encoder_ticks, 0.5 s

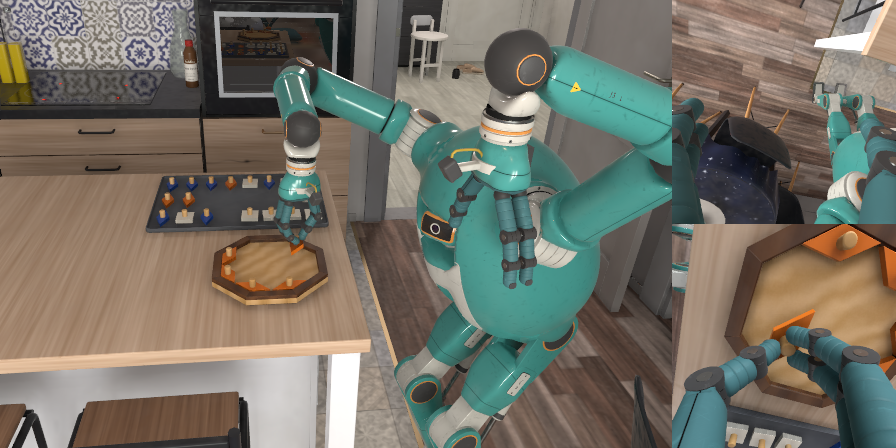R joints 132 57 -86 111 109 -83 69, 443 -65 83, 4 1 -100, 98 21 4, 4, tips 0 -11 145, 12 10 147, -12 10 147. L joints 46 141 -2 88 140 -110 100, 336 425 321, 0 0 -100, 0 -100 0, 126, tips 0 75 145, 12 -74 147, -12 -74 147. Torso joints 395. Base. Camera 752 968 702, -31 -82 -48, -94 34 3
3553,2696,1070,3309,3289,1101,2829,4,0,-11,145,12,10,147,-12,10,147,2576,3654,2023,3052,3635,802,3187,126,0,75,145,12,-74,147,-12,-74,147,395,0,0,2048

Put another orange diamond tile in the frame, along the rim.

3571,2602,1063,3291,3291,1129,2932,1,0,-9,144,12,8,146,-12,8,146,2576,3653,2022,3055,3635,804,3189,126,0,75,145,12,-74,147,-12,-74,147,396,0,0,2048
